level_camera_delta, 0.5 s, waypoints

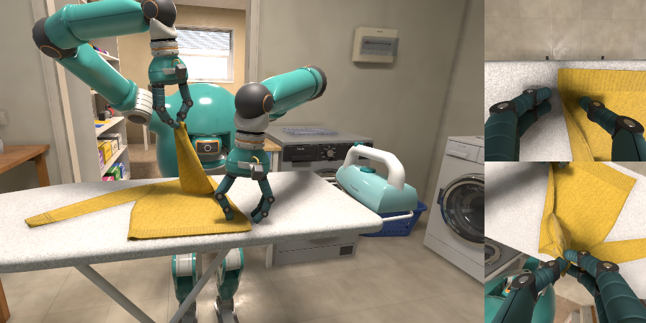R -158 91 658, 9 99 11, -78 14 -61, 0, tips 0 -5 146, 12 7 147, -12 7 147. L 8 267 525, -6 100 -1, -98 -6 -16, 39, tips 0 28 145, 12 -27 146, -12 -28 146. Camera 1165, 1 28 96, 100 -2 0

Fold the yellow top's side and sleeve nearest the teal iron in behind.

R500500500t500530481i500477487m500477487 L497502500500500500484t500492500i500509500m500508500
